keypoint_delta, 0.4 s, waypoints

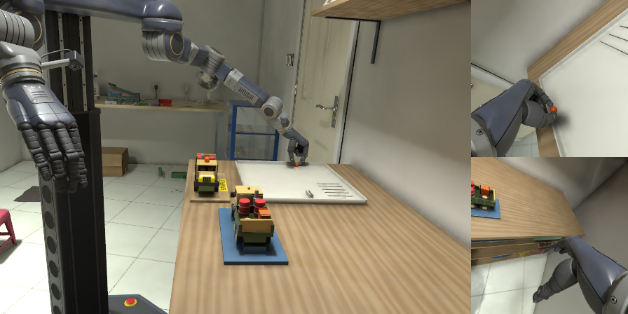R -269 184 520, 0 100 0, 80 0 -60, 96, tips 15 -12 123, 21 106 124, 4 106 125, -13 107 122, -28 104 102. L 262 365 1299, 0 100 0, -99 0 -11, 3, tips 15 -34 125, 15 -61 126, 6 -44 74, -10 -40 66, -21 -39 60. Base. Camera 387, 2 27 96, 100 -6 0

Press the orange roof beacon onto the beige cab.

R500500500499500499499500499 L500496501504500499496500497t502485495i503514494m500500497r500500497l501500497 B500500500
